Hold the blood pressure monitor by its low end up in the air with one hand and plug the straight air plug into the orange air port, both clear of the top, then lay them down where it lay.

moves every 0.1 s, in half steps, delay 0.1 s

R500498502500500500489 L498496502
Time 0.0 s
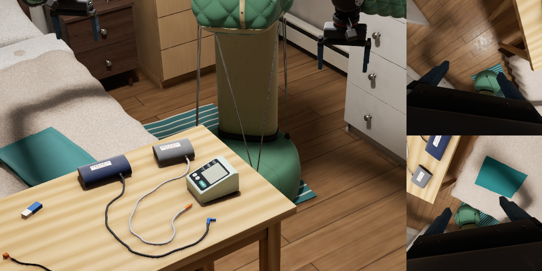C534 R395703689500600500403500525110e340699791 L584717648500600500403500525110e670706730

R502504492498502500500e508496486 L484502496500504500500e482494482
R506514474496502502485e510484480 L464512488502508498500e472480472
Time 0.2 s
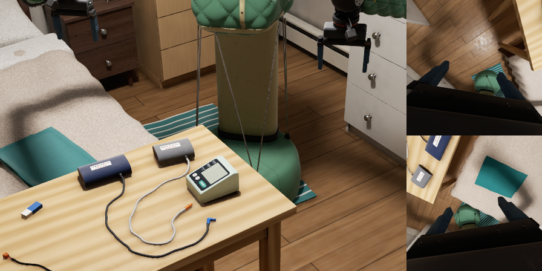C534 R395703689500600500403500525099e341699791 L584717648500600500403500525110e670706730

R510522454494504502500e514472476 L442522478502514498500e460466460
R512530438492506502489e518464466 L426528468502518498500e440472446
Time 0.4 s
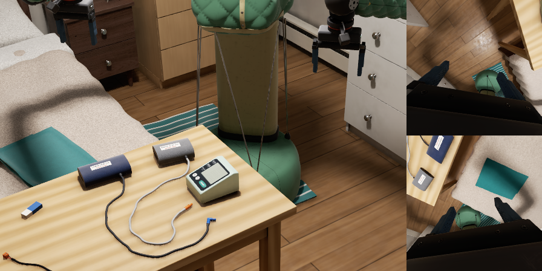C534 R395704686499600499403500526089e341697791 L581718646501600501404500528110e668703728

R516536428490508504500e524456462 L416532464504520496500e424490438
R518538424490508504489e528466456 L412534464504520496500e422486440
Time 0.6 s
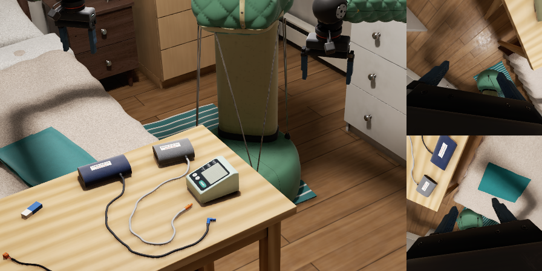C534 R397709677498600496404499529078e342693788 L570723641502600503407501536110e663700723

R518540422488508504500 L410536464504520496500e412490438
R520540420488508504490 L410532462502520498500e404504438
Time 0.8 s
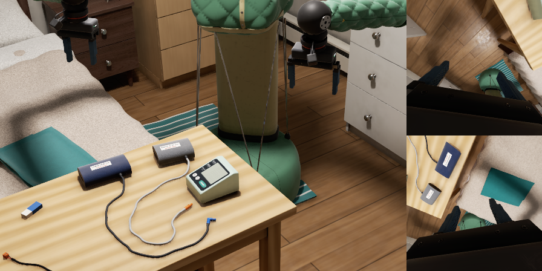C534 R399714668496600493405499532067e345688784 L561727637504600504410502543110e655698718

R520540422488508504500 L410536464502522498500e402512442
R520540422488508504489 L412534464502522496500
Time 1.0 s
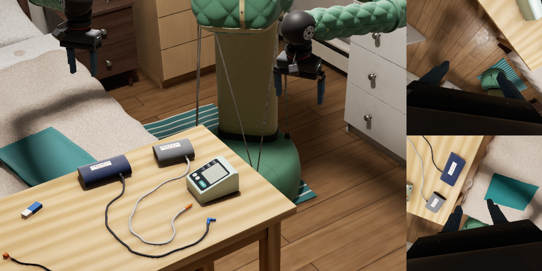C534 R401719659494599489406498534057e348689779 L551732632505600506413502550110e646698712

R520540420488508506500 L412534462504520496500
R520538420488508506489 L410532462504520498500
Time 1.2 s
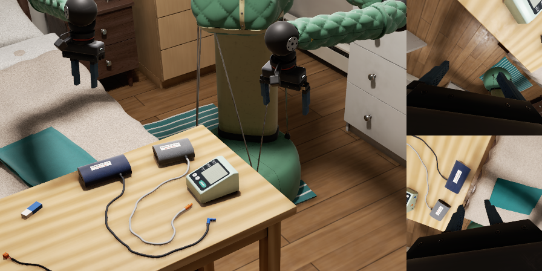C534 R403724650492599485407498538046e353691773 L541736628508599507418502557110e637699706

R522540420488510504500 L410536464502522498500
R520540422488508504500 L414536464502522496500
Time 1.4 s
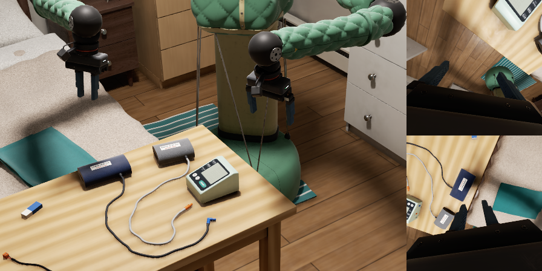C534 R405728641490598482409498541035e358692767 L531740624509599508423502564110e626700702

R520540422490508504500 L412536462502520496500
R522540420490508504500 L410536462502520496500e372508472
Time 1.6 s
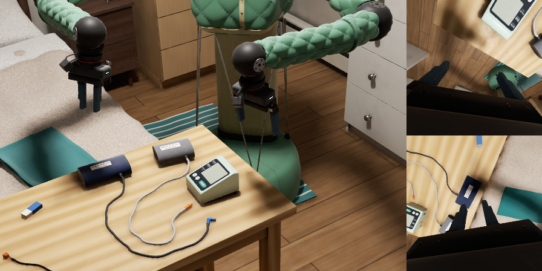C534 R407733632488597479410498543035e363694762 L521744619511599509428502570110e615701698

R522540418488508506500 L412536462504522498500e366504476
R520538420488508506497 L414534462504522498500
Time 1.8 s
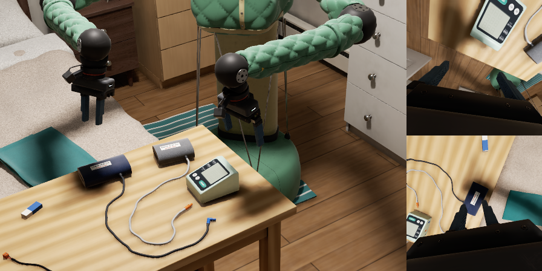C534 R410738623485596476411498546035e369696756 L511749615513599509434502575110e603701695

R520538422488508504500 L412534464502522496500
R522538422488508504500 L412534464502520496500
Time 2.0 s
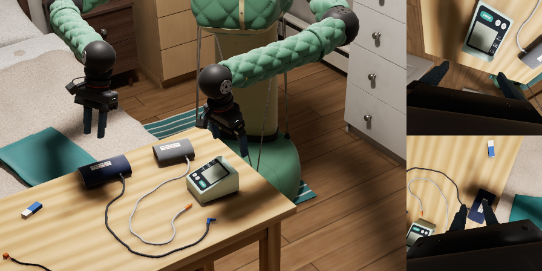C534 R411742614483595473413498549032e376697750 L502753610515598510441501581110e590701693

R522538426488508506500 L418538464502520498500
R520536428488508506500 L424544466502520498500
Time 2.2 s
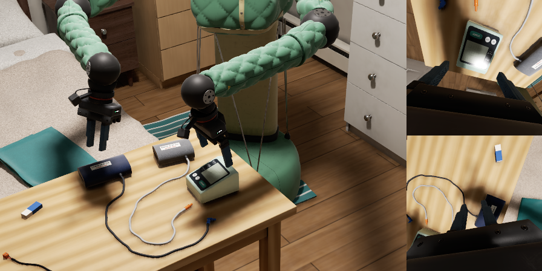C534 R414747605481593470415499552032e383699745 L492757606517598511447500585110e575702692

R516530440490506504500 L446546478500514498500
R514520456492506502500 L472546494
